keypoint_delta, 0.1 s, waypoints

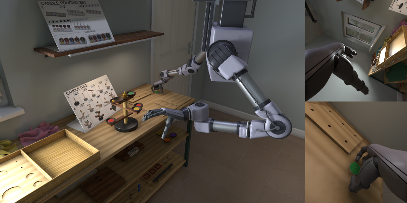R 53 834 1890, -2 100 1, -87 -3 49, 29, tips 15 16 108, 24 76 110, 5 43 74, -11 40 66, -27 38 59. L 14 542 836, -66 61 -43, 74 62 -25, 96, tips 15 12 123, 26 -105 124, 5 -106 125, -16 -106 122, -40 -102 103. Base. Camera 851, 1 44 90, 100 -1 0

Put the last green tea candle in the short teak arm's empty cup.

R500499500496500502504500498t500500500i500501500m500500500r500500500l500501499 L500499500t500500500i500500500m500500500 B500500500
